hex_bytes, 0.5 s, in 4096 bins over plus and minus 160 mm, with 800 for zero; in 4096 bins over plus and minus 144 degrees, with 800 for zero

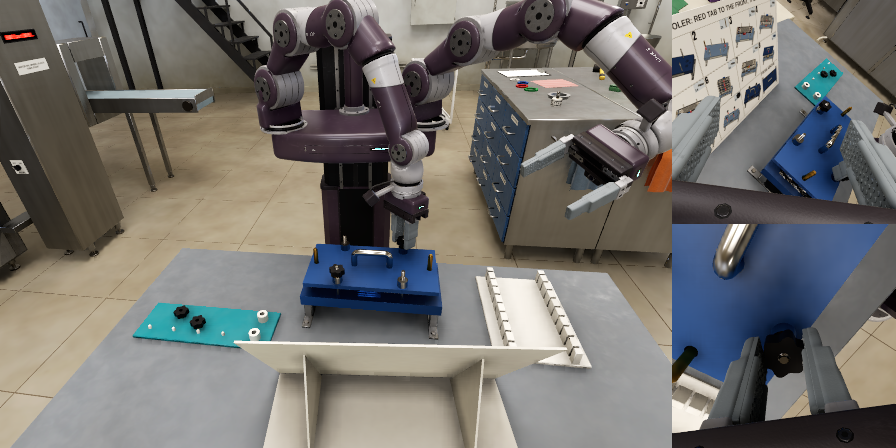R 137 501 739, 0 100 -1, -56 1 83, 30. L 328 278 541, -89 40 -21, -34 -29 90, 94. Base. Camera 651, -2 52 85, 100 4 0

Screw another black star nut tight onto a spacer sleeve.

80B7FC801800801B75FF4800800800800800800014800800800
